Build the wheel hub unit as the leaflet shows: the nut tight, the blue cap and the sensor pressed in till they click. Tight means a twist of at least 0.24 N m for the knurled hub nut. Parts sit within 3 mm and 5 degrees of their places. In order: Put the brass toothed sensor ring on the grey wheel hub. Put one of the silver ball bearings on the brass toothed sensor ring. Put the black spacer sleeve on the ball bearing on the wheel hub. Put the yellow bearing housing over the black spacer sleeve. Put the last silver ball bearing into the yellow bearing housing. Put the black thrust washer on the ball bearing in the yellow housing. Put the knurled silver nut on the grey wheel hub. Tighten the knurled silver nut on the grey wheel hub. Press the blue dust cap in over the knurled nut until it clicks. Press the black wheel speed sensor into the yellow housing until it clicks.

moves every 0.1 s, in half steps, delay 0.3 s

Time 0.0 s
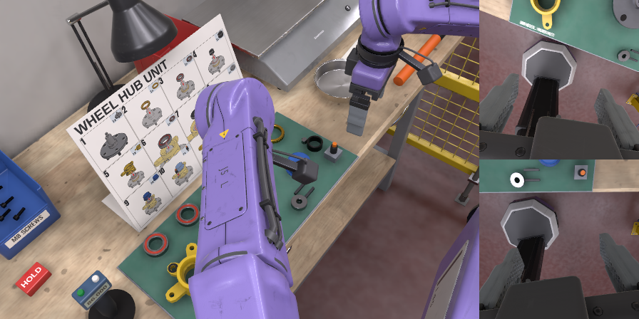C553 R549655392500600500550500587094e626629407 L494649339500600500550500586094e501583256

hold
B501500495
B503500484
B507500467
B510500451
R503502503 L501500506 B512499438
B514499430
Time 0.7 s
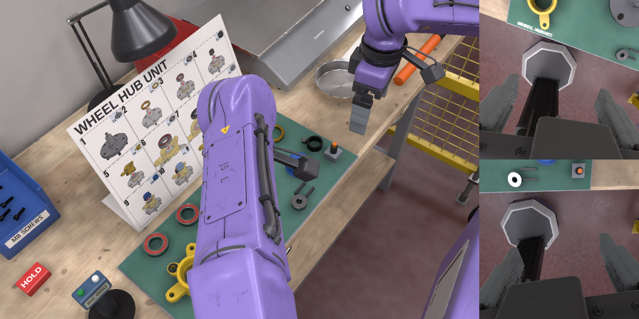C553 R551654393500600500552500585094e628629407 L495648341500600500553500585094e500583257

R504500501 B515499426
L502500500 B515499427
B513499431
B512499440
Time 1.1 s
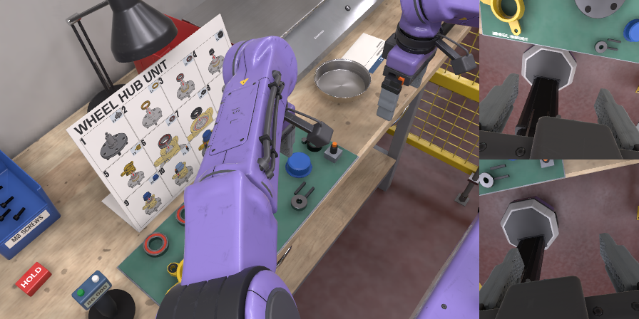C553 R565655399500600500565500576094e644629400 L501649357500600500565500576094e494583274

B509499453
B506500469
R498498498 B503500486
R495498497 L497498495
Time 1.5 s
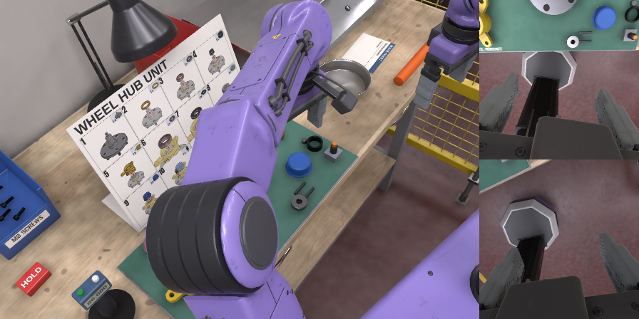C553 R587655404500600500580500560094e662629389 L515649376500600500580500560094e490583295

hold
hold
hold
hold
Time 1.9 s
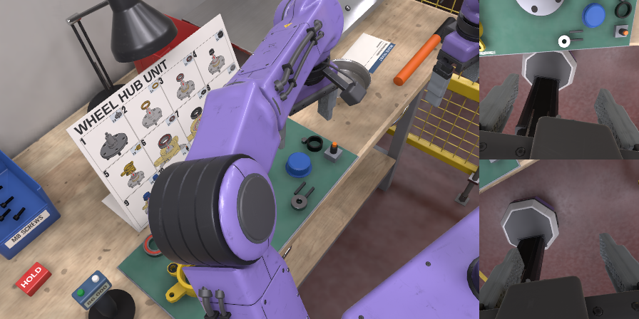C553 R590655404500600500582500557094e667629385 L518648379500600500582500557094e490583301

hold
hold
hold
R472516510500500500476 L474520491500500500473
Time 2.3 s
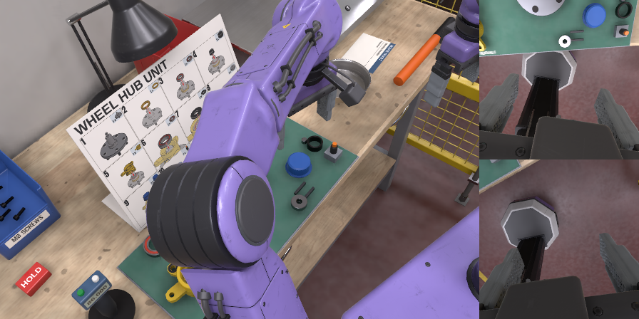C553 R590655404500600500582500557094e666629385 L518648379500600500582500557094e490583300

R441536521e465468526 L446540487
R409554534e440452542 L416562480
R388564539e421450550 L397572478
R378568543e408444549 L390578473
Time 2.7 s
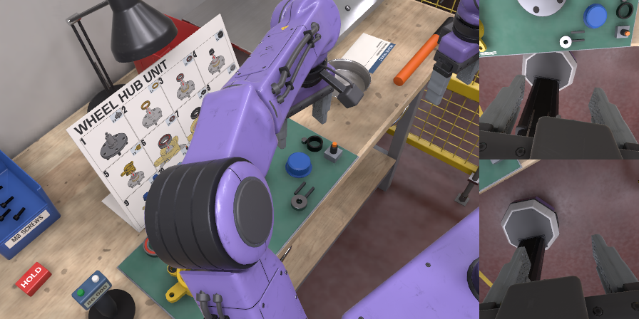C553 R588656405500600500582500557070e666628385 L516650378500600500582500557067e489583300

R380570543 L390578473
R382570542 L392578473
R384570542 L394576472e436532477
R382572542 L392578473e438536477
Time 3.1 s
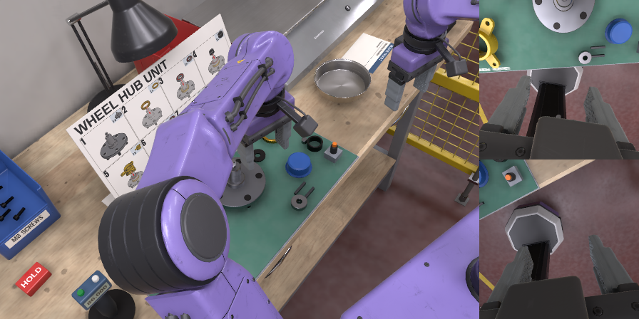C553 R570666411501600499582500557070e654619392 L500662375500600500582500557067e479585296

R380572543 L390578473e440540478
R378572543 L390580473e444542479
R380570543 L392580473e447544481
R380570543 L394578472e451546482
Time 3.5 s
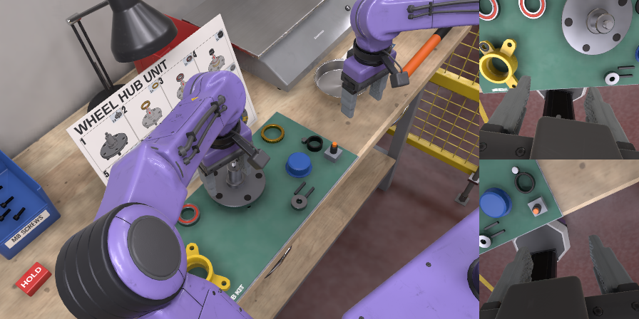C553 R552678418501600499582500557070e635613400 L482675370500600500582500557067e469591293

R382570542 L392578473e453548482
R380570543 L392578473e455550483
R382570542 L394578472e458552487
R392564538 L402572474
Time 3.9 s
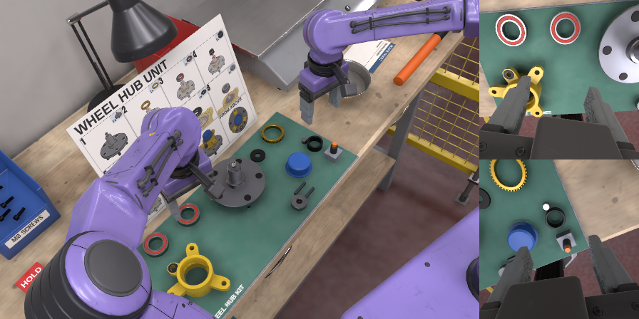C553 R532690425501600499582500557070e613616405 L463688365500600500582500557067e459598289

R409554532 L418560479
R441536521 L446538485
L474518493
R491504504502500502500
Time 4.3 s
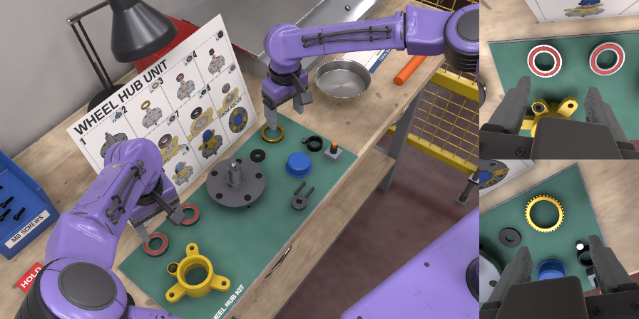C553 R513701432501600499582500557070e592625405 L446701361500600500582500557067e452607287

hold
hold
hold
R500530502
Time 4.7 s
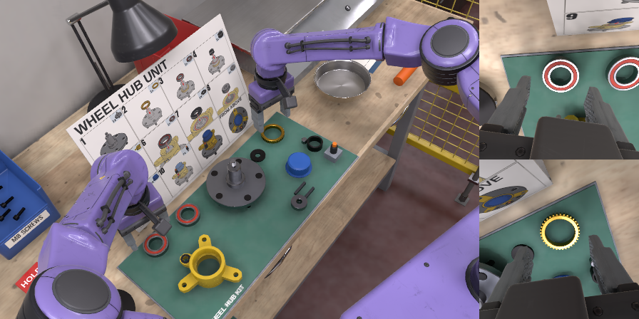C553 R507704434500600500582500557070e583630402 L441705360500600500582500557067e450610286

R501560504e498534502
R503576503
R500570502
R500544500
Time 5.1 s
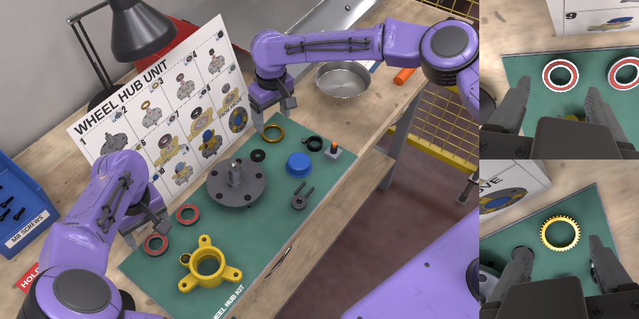C553 R507706434500600500582500557070e582631402 L441705360500600500582500557067e450610286

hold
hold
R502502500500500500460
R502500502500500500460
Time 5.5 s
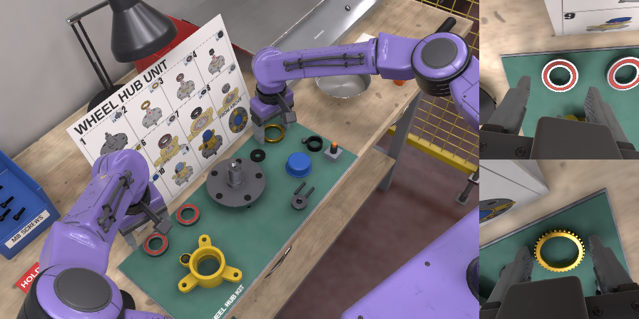C553 R507717435500600500582500557070e581637403 L441705360500600500582500557067e450610286

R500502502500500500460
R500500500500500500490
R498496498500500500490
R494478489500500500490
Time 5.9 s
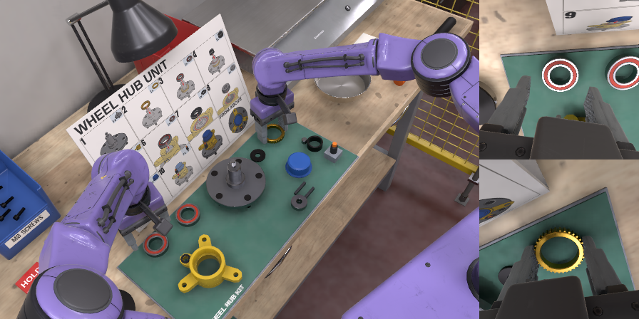C553 R508717435500600500582500557055e581637403 L441704360500600500582500557067e450610286

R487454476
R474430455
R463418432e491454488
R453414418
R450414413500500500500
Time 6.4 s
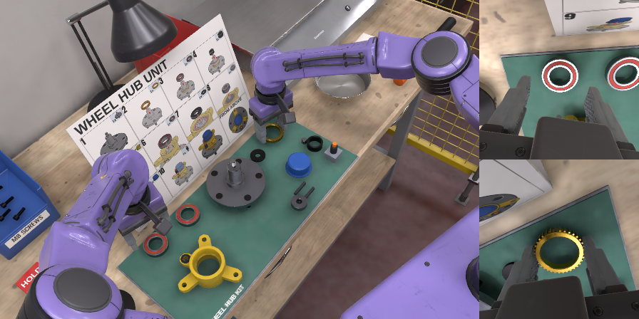C553 R507714433500600500582500557055e581635402 L441705360500600500582500557067e450610286

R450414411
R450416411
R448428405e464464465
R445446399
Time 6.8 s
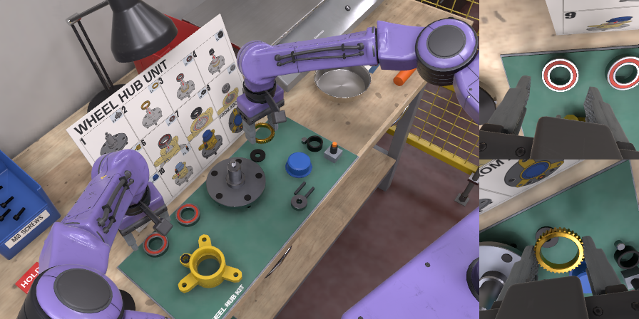C553 R500701421500600500582500557055e579627400 L441705360500600500582500557067e450610286

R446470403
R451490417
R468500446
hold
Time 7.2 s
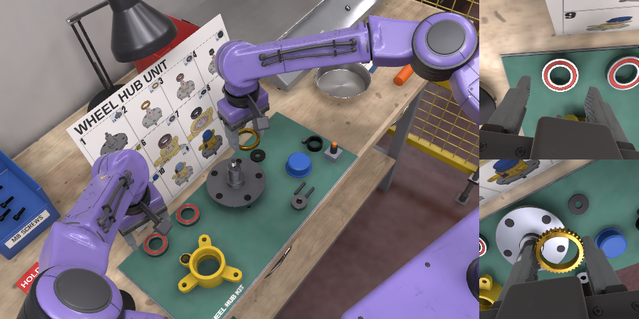C553 R491688406500600500582500557055e573620394 L441704360500600500582500557067e450610286

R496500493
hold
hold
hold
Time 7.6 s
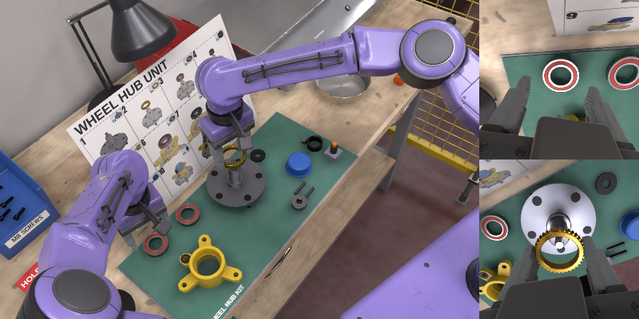C553 R485687395500600500582499557055e567619389 L441705360500600500582500557067e450610286

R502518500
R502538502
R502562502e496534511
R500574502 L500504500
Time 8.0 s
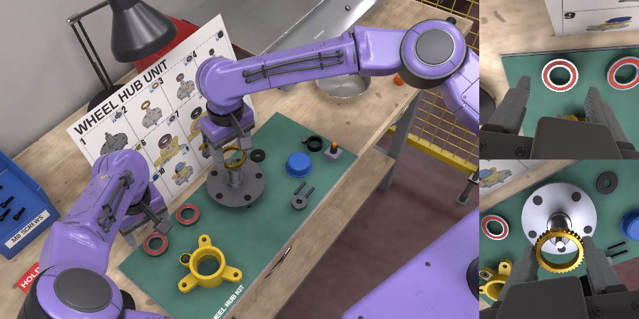C553 R485687395500600500582500557055e567619389 L441705360500600500582500557067e450610286

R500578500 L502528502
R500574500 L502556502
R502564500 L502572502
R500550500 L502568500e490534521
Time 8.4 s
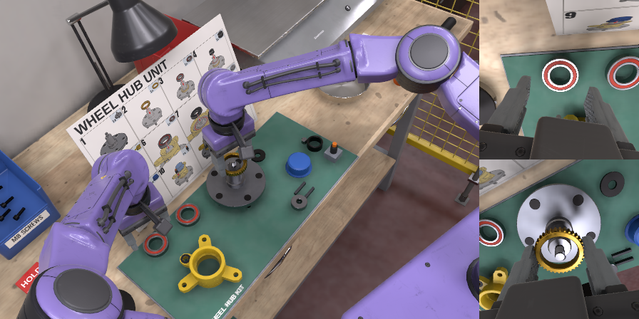C553 R485695395500600500582500557055e567623390 L441705360500600500582500557067e450610286

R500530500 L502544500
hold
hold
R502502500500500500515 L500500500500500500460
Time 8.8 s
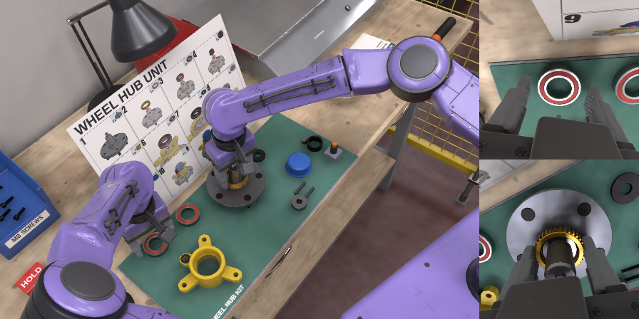C553 R485707395500600500582500557055e565628390 L441715360500600500582500557067e449614290

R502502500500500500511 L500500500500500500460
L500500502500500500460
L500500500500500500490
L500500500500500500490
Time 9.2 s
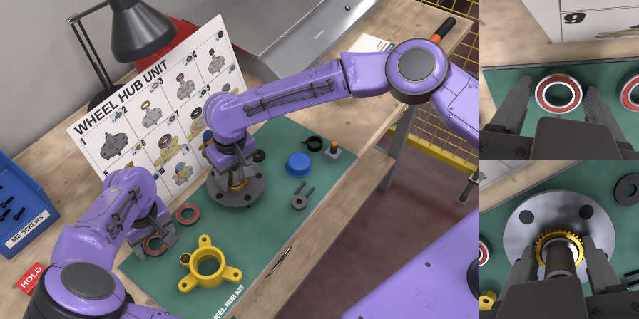C553 R485709395500600500582500557063e565629390 L441717360500600500582500557054e449616291

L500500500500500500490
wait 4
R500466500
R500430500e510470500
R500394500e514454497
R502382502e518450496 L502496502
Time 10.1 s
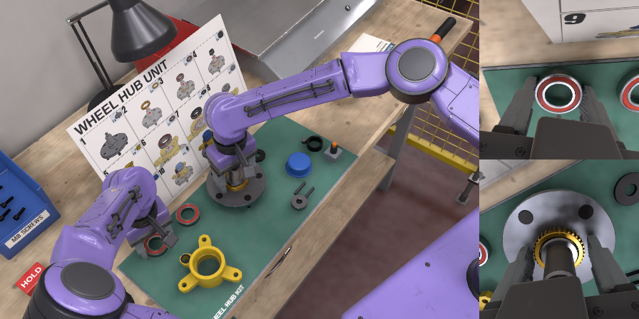C553 R485709395500600500582500557066e565629390 L441717360500600500582500557054e449616291

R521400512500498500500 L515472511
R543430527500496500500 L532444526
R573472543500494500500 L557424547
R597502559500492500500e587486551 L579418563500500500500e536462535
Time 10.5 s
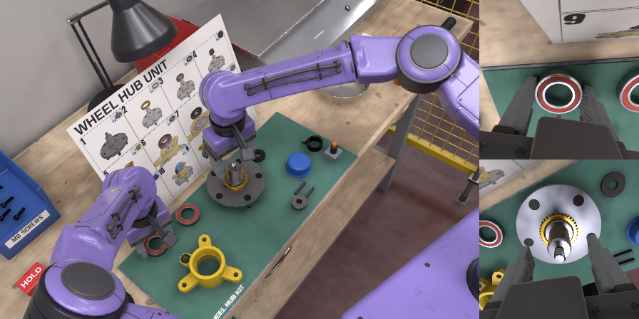C553 R485692395500600500582500557066e567623390 L441717360500600500582500557054e449616291

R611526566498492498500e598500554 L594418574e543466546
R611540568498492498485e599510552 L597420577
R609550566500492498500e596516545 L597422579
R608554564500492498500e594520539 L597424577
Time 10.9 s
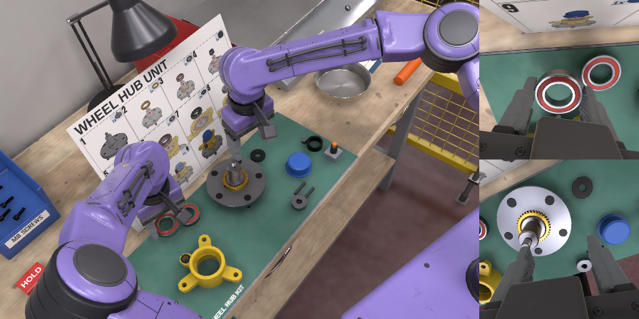C553 R497687402499600501580500560066e577616395 L451705368500600500582500557054e453610294

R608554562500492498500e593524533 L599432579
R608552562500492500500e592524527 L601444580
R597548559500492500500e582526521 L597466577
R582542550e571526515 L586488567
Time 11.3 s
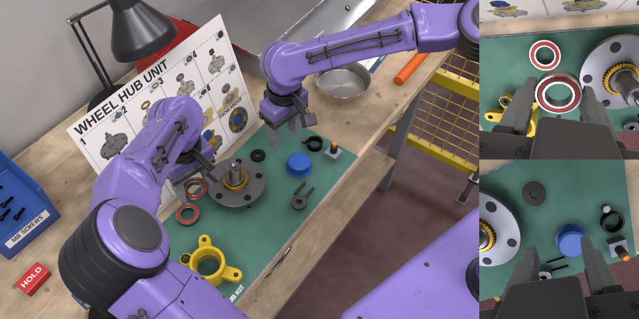C553 R515695413500600500577500564051e594619403 L467692381500600500582500557054e461605303

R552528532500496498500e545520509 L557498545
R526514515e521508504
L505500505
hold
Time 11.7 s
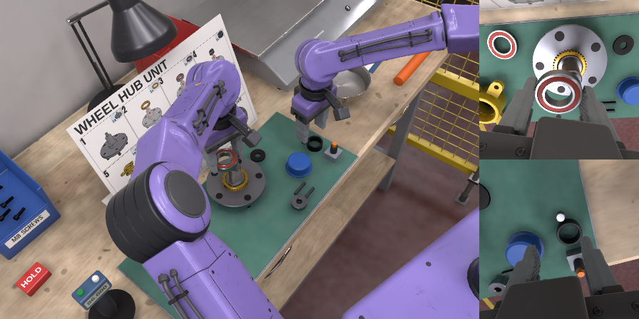C553 R531703423499600500574501567051e608623407 L483687393500600500582500557054e472604313

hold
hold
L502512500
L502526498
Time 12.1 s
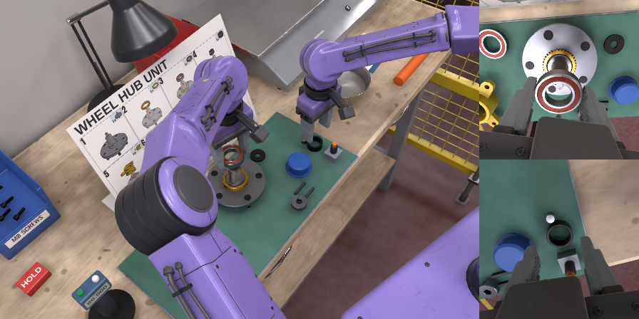C553 R533704424500600500574500568051e611624408 L484687395500600500582500557054e474605316

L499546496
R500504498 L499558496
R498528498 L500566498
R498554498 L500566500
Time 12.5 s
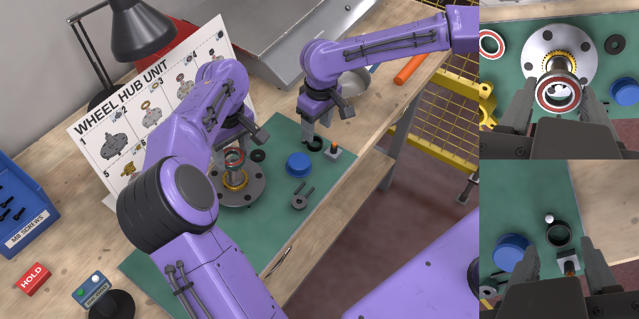C553 R533704424500600500574500568051e611624408 L485690395500600500582500557054e474606316

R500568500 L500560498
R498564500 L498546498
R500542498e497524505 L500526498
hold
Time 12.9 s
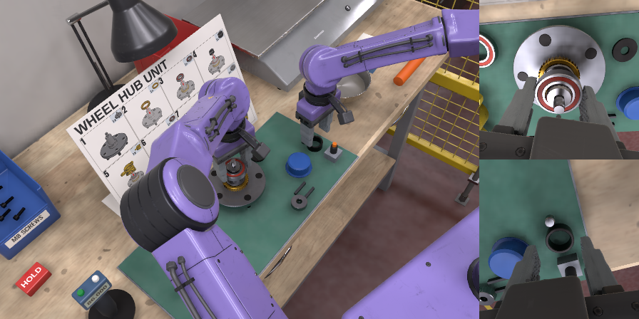C553 R533710424500600500574500568051e610625408 L485700395500600500582500557054e473609319

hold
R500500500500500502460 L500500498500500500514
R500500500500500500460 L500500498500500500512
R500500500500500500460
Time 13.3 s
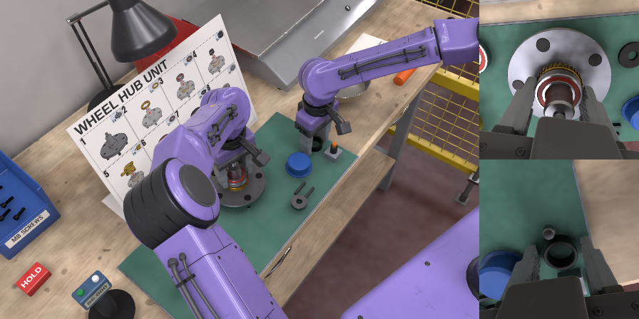C553 R533717424500600500574500568051e608629409 L485705395500600500582500557054e474612320

R500500498500500500490
R500500498500500500490
R500500498500500500490
hold
hold
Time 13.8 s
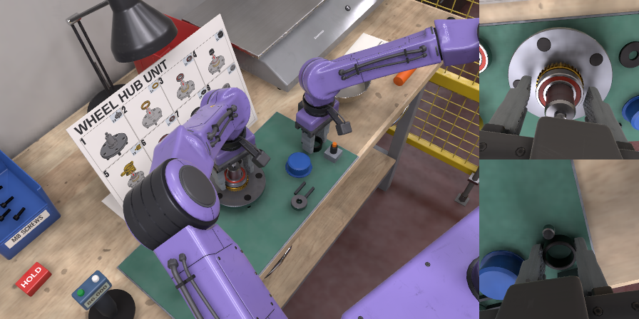C553 R533716424500600500574500568038e609630409 L485705395500600500582500557066e474612320

R500500500
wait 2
L498464500e495490489
R500494500 L498428500e498474480
R498468498 L499396496e499456469
R493440495 L503390485e500448463
R473424481 L506412454
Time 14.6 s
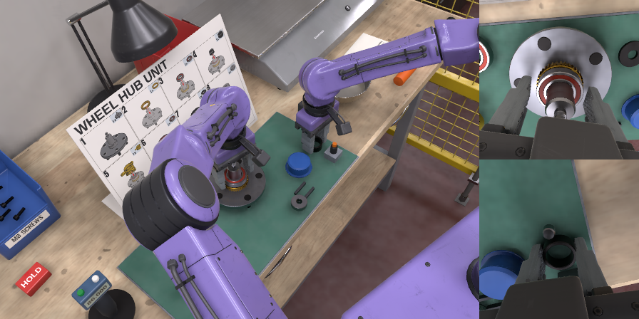C553 R532716424500600500574500568038e609630409 L485704394500600500582500557066e473612320

R450424468 L509444418
R422432452 L510474385
R403436441e422470478 L508490367498500498519e470446398
R396440435e412476474 L508496357e468454390
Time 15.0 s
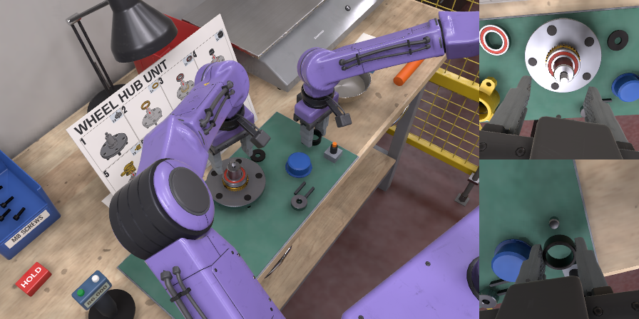C553 R530708423500600500574500568038e609626408 L485686391500600501582500557066e473603314

R393440433e411480468 L511498354e471462388
R395440433e408480463 L513498356e477468384
R396442435e409484457 L516498357498500500500e481476383
R398450436e410490452 L515498370
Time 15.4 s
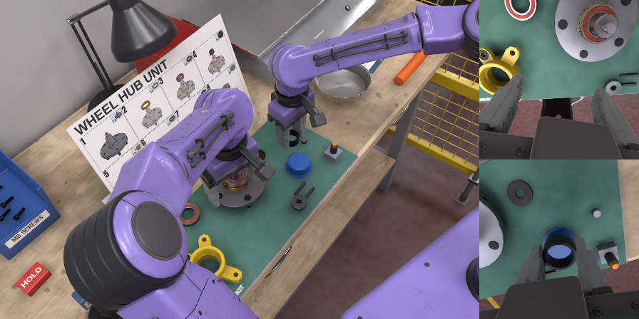C553 R515697413501600500574500568038e597621405 L486684370500600501582500557085e468594298

R401460440e411498450 L510500387
R408478442e418508450 L506500425
R422494452 L504502462
R448502466
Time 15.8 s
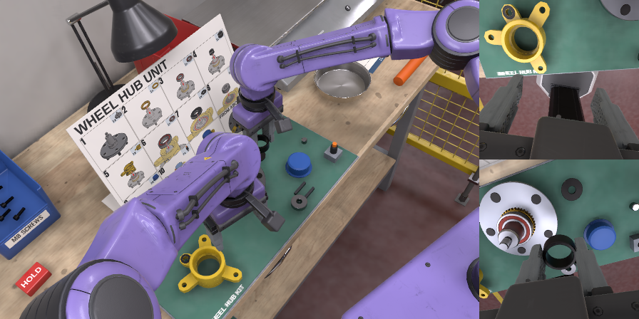C553 R498688403501600500574500568038e581618398 L489683347500600501582500557085e465589278

R474504485
hold
hold
hold
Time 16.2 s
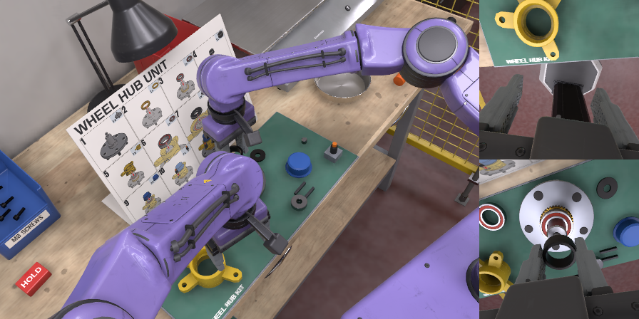C553 R485686395501600500574499568038e568619390 L489683340500600500582500557085e464589270

hold
R498516502
R501534504
R501556504
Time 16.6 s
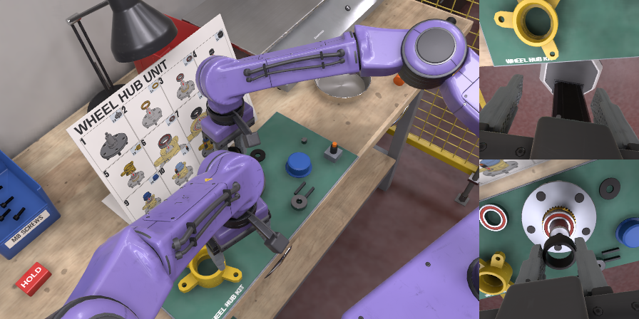C553 R485686394500600500574500568038e568620389 L489683340500600500582500557085e464589270

R500566502
R500566500e495534507
R500554500500500502514
R500534500500500502511
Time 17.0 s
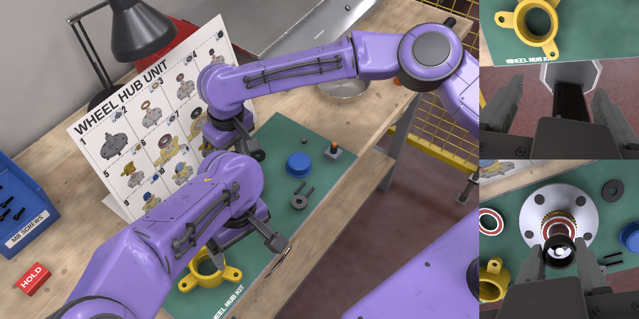C553 R485692395500600500574500568038e567621390 L489683340500600500582500557085e464589270

R502516500
hold
hold
hold
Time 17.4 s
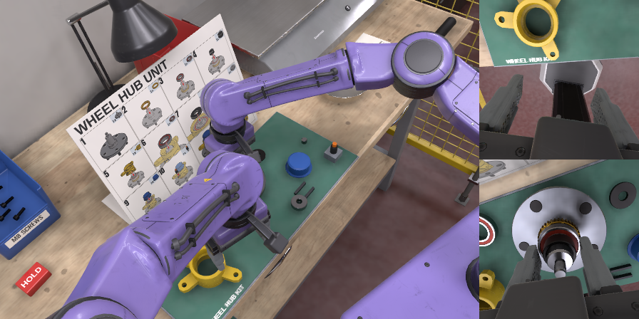C553 R485701395500600500574500568049e566626391 L489683340500600500582500557085e464589270

R500468500 L479520505
R500436502 L453540510
R505410505 L428564518
R514410509e519460502 L416574520
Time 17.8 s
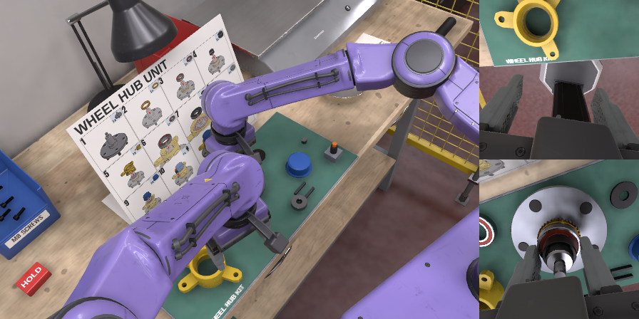C553 R485701395500600500574500568049e567626391 L489683340500600500582500557085e464589270

R539432526e541464518 L418572520
R565460545500500498500e565474535 L430562517
R590482564e584478545 L455540512
R604492571e597486548
